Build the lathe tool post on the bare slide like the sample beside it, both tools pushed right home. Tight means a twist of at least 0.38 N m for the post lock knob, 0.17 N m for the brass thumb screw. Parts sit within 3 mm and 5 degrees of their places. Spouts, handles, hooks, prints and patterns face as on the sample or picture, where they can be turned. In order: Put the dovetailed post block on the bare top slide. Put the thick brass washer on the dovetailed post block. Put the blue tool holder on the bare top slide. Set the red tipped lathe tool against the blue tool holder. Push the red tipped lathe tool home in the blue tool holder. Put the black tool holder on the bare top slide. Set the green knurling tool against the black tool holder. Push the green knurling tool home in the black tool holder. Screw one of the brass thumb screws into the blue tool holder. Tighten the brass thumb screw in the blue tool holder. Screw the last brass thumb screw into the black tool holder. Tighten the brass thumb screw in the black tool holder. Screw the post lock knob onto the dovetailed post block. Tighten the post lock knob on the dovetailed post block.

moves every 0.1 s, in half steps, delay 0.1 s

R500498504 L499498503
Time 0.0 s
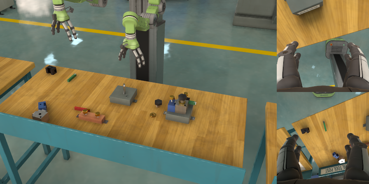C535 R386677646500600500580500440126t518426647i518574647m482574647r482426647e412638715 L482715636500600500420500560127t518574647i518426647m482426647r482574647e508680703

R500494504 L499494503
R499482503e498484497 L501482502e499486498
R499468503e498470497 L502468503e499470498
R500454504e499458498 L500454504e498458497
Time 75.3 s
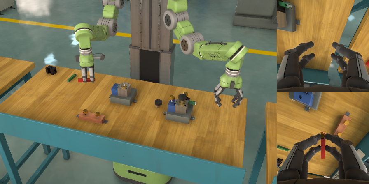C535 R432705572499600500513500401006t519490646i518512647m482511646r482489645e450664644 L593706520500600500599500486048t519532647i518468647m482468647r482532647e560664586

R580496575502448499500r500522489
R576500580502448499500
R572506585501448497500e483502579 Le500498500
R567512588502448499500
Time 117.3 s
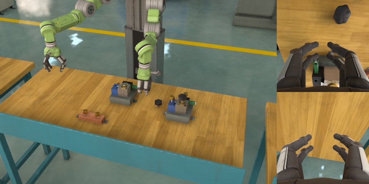C535 R368727637500600500400500507058t518463647i518537647m482537647r482463647e411658701 L501735587500600500472500404022t519519647i518481647m482481647r482519647e513680663

L474498511
L490498504m500499500
L509494499
L523490495
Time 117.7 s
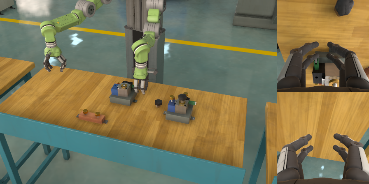C535 R368727636500600500400500507058t518463647i518537647m482537647r482463647e411658701 L497735588500600500471500404022t519519647i518481647m482481647r482519647e513680663

L521492496
hold
hold
hold
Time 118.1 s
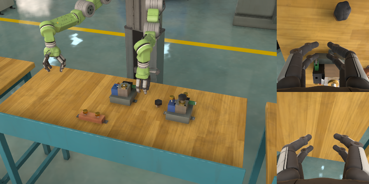C535 R367727637500600500400500507058t518463647i518537647m482537647r482463647e411658701 L499734587500600500471500404022t519519647i518481647m482481647r482519647e513680663

hold
L501498502
L501498502
hold
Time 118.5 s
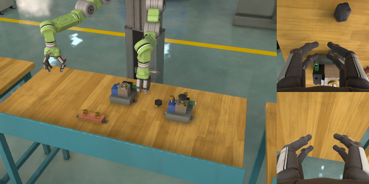C535 R368727637500600500400500507058t518463647i518537647m482537647r482463647e411658701 L500734587500600500472500404022t519519647i518481647m482481647r482519647e513680663

hold
hold
R501490502 L501480502500494500500t500505500i500495500m500495500r500505500
R501480502 L501460502500484500500t500511500i500489500m500490500r500511500
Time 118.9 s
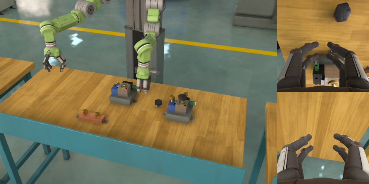C535 R368727637500600500400500507058t518463647i518537647m482537647r482463647e411658701 L500734587500600500472500404022t519519647i518481647m482481647r482519647e513680663

R499474503 L501448502500460500500t500515500i500484500m500485500r500516500
R499476503 L500446504500434500500t500516500i500483500m500483500r500517500
R499486503 L495440503500418500500m500488500
R501494502 L490440504503414501500
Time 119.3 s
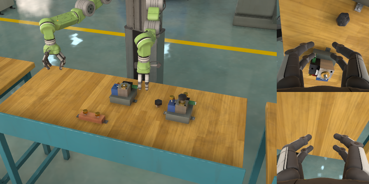C535 R368723637500600500400500507058t518463647i518537647m482537647r482463647e411656701 L500724587500600499500499400052t519534647i518466647m482467647r482533647e513676662

L488438503503412501500
L484442505502410499500e495468492
L474446507500410500500e490474492
L463452509500410500500
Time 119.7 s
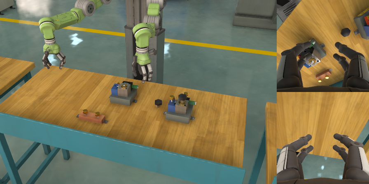C535 R368722637500600500400500507058t518463647i518537647m482537647r482463647e411656701 L498713587500600500553500415064t519540647i518460647m482460647r482539647e513668661

L454466513501410502500
L446480515501410502500
L440492514500410500500
L440502514500412500500
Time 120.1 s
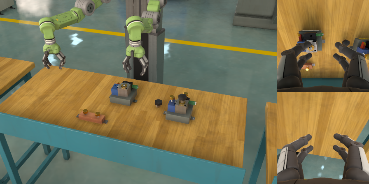C535 R368722637500600500400500507058t518463647i518537647m482537647r482463647e411655701 L488704590500600500596500472064t519540647i518460647m482460647r482540647e510661661

L442506513501414502500
L446508512501420502500
L451508512501444502500
L460508511498468501500
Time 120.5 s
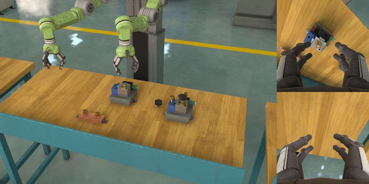C535 R368722637500600500400500507058t518463647i518537647m482537647r482463647e411655701 L475705592501600500594499534064t519540647i518460647m482460647r482540647e507657661

L476504508498486501500
hold
hold
hold
